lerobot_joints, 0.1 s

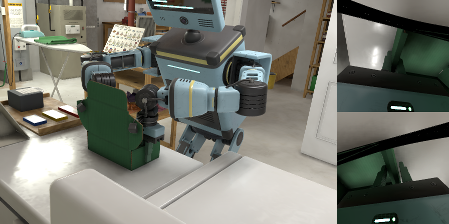R joints 113 17 -87 83 86 -90 64, 546 -48 28, -1 2 -100, 2 -100 -2, 34. L joints 119 33 -95 94 90 -85 62, 538 155 26, -1 0 -100, 3 -100 0, 9. Torso joints 388. Base. Camera 1234 807 517, -73 -60 -33, -65 76 7
{"right_j1.pos": 113.1, "right_j2.pos": 16.7, "right_j3.pos": -86.8, "right_j4.pos": 82.5, "right_j5.pos": 85.5, "right_j6.pos": -90.4, "right_j7.pos": 64.5, "right_grip.pos": 31, "left_j1.pos": 118.7, "left_j2.pos": 32.8, "left_j3.pos": -95.1, "left_j4.pos": 93.6, "left_j5.pos": 90.3, "left_j6.pos": -85.2, "left_j7.pos": 62.4, "left_grip.pos": 8, "t1.pos": 388.0, "forward.pos": 0.0, "left.pos": 0.0, "turn_left.pos": 0.0}

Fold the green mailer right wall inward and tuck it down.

{"right_j1.pos": 114.6, "right_j2.pos": 16.9, "right_j3.pos": -88.7, "right_j4.pos": 83.1, "right_j5.pos": 86.3, "right_j6.pos": -89.4, "right_j7.pos": 65.0, "right_grip.pos": 31, "left_j1.pos": 119.3, "left_j2.pos": 33.2, "left_j3.pos": -94.6, "left_j4.pos": 94.0, "left_j5.pos": 90.8, "left_j6.pos": -85.4, "left_j7.pos": 62.3, "left_grip.pos": 0, "t1.pos": 383.5, "forward.pos": 0.0, "left.pos": 0.0, "turn_left.pos": 0.0}
